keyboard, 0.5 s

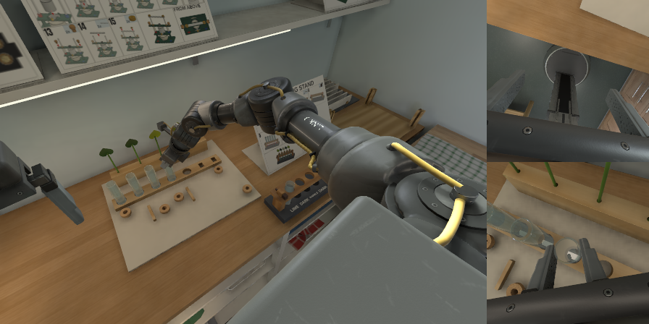R -283 616 594, -55 81 20, 34 0 94, 31. L -270 267 123, 0 100 0, 77 0 64, 110. Base. Head -40 46. Camera 1616, 0 72 69, 100 0 0

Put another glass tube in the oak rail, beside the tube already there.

R> d17 r42 s3 x9
